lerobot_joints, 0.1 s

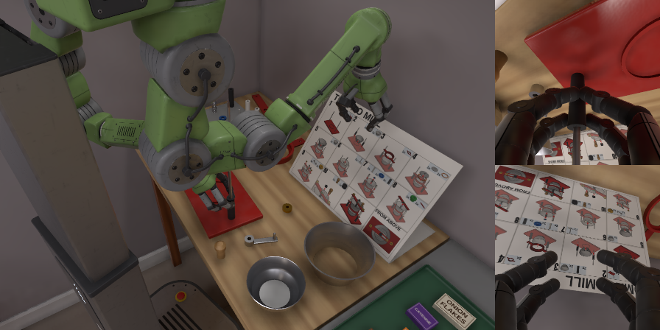R joints 16 -15 80 66 124 149 16, 525 -302 301, 31 0 -95, 0 100 0, 44, tips 18 -30 147, 18 30 147, -18 30 147, -18 -30 147. L joints -75 -36 28 112 138 93 91, 226 -101 80, 34 -35 -87, 71 70 0, 0, tips 18 9 144, 18 -5 142, -18 -16 145, -18 15 145. Torso joints 834. Base. Camera -223 -611 794, 55 52 -65, 69 -73 0
{"right_j1.pos": 15.9, "right_j2.pos": -14.9, "right_j3.pos": 80.0, "right_j4.pos": 65.5, "right_j5.pos": 124.5, "right_j6.pos": 148.9, "right_j7.pos": 15.8, "right_grip.pos": 35, "right_thumb_x.pos": 18.4, "right_thumb_y.pos": -29.9, "right_thumb_z.pos": 146.7, "right_index_x.pos": 18.4, "right_index_y.pos": 30.0, "right_index_z.pos": 146.8, "right_middle_x.pos": -18.4, "right_middle_y.pos": 30.0, "right_middle_z.pos": 146.8, "right_ring_x.pos": -18.4, "right_ring_y.pos": -29.9, "right_ring_z.pos": 146.8, "left_j1.pos": -74.6, "left_j2.pos": -35.9, "left_j3.pos": 27.5, "left_j4.pos": 112.0, "left_j5.pos": 138.1, "left_j6.pos": 92.9, "left_j7.pos": 91.1, "left_grip.pos": 0, "left_thumb_x.pos": 18.4, "left_thumb_y.pos": 8.6, "left_thumb_z.pos": 143.6, "left_index_x.pos": 18.4, "left_index_y.pos": -5.1, "left_index_z.pos": 142.2, "left_middle_x.pos": -18.4, "left_middle_y.pos": -15.6, "left_middle_z.pos": 145.4, "left_ring_x.pos": -18.4, "left_ring_y.pos": 15.3, "left_ring_z.pos": 145.4, "t1.pos": 834.0, "forward.pos": 0.0, "left.pos": 0.0, "turn_left.pos": 0.0}

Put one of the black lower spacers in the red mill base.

{"right_j1.pos": 15.9, "right_j2.pos": -14.9, "right_j3.pos": 80.0, "right_j4.pos": 65.5, "right_j5.pos": 124.5, "right_j6.pos": 148.9, "right_j7.pos": 15.8, "right_grip.pos": 35, "right_thumb_x.pos": 18.4, "right_thumb_y.pos": -30.2, "right_thumb_z.pos": 146.6, "right_index_x.pos": 18.4, "right_index_y.pos": 30.3, "right_index_z.pos": 146.9, "right_middle_x.pos": -18.4, "right_middle_y.pos": 30.3, "right_middle_z.pos": 146.9, "right_ring_x.pos": -18.4, "right_ring_y.pos": -30.3, "right_ring_z.pos": 146.9, "left_j1.pos": -74.7, "left_j2.pos": -35.9, "left_j3.pos": 27.5, "left_j4.pos": 112.0, "left_j5.pos": 138.1, "left_j6.pos": 92.9, "left_j7.pos": 91.1, "left_grip.pos": 29, "left_thumb_x.pos": 18.4, "left_thumb_y.pos": 28.6, "left_thumb_z.pos": 146.6, "left_index_x.pos": 18.4, "left_index_y.pos": -29.1, "left_index_z.pos": 146.2, "left_middle_x.pos": -18.4, "left_middle_y.pos": -28.6, "left_middle_z.pos": 146.4, "left_ring_x.pos": -18.4, "left_ring_y.pos": 29.3, "left_ring_z.pos": 146.4, "t1.pos": 834.0, "forward.pos": 0.0, "left.pos": 0.0, "turn_left.pos": 0.0}
